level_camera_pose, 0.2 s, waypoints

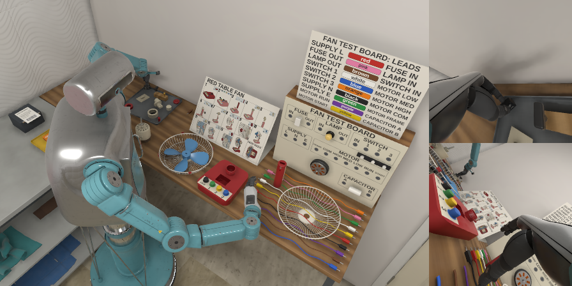R 191 1189 880, 30 70 64, -11 -65 76, 96, tips 15 -12 123, 21 106 124, 4 106 125. L -370 1229 1689, 0 100 0, 20 0 -98, 2, tips 15 -35 124, 16 -61 126, 7 -44 65. Base. Camera 1281, 2 71 70, 100 -2 0
R548797470530570564489435576096t500500500i500500500m500500500 L408807672500600500520500402002t500500500i500500500m500500500 B500500500

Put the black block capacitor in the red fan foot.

L408806672500600500519500402000t501493498i500506498
